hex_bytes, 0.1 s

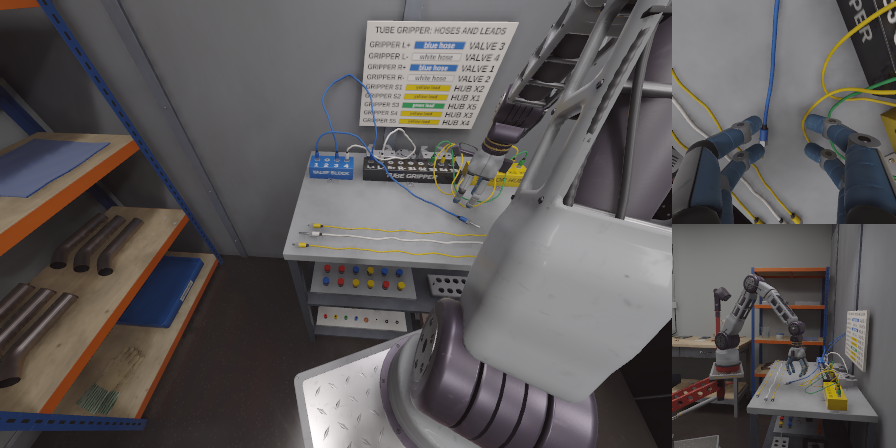R 387 433 513, -2 100 2, 56 -1 83, 47, tips 18 -32 147, 18 32 146, -18 32 146, -18 -32 146. Camera 500, 0 74 68, 100 0 0

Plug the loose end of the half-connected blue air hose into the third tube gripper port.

8008058078067F880DA05800800800800800800800800800800800800
